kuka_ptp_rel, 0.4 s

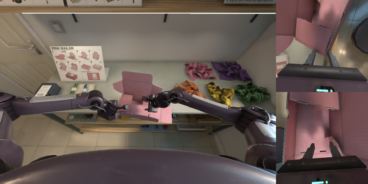R joints 47 43 -77 101 -44 -30 35, 470 -65 905, 32 35 -88, 95 -11 30, 50. L joints 68 50 -102 118 -50 -47 57, 425 142 931, 43 -5 -90, -90 -8 -43, 43. Torso joints 861. Base. Head 0 54. Camera 123 -1 1563, 58 0 -81, 0 -100 0

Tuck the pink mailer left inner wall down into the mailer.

R: PTP_REL {A1 3.15, A2 -7.65, A3 0.36, A4 -7.57, A5 -4.67, A6 -1.79, A7 0.49}
L: PTP_REL {A1 -0.01, A2 0.03, A3 -0.01, A4 0.16, A5 -0.04, A6 -0.14, A7 0.10}
L: GRIP(41.8)
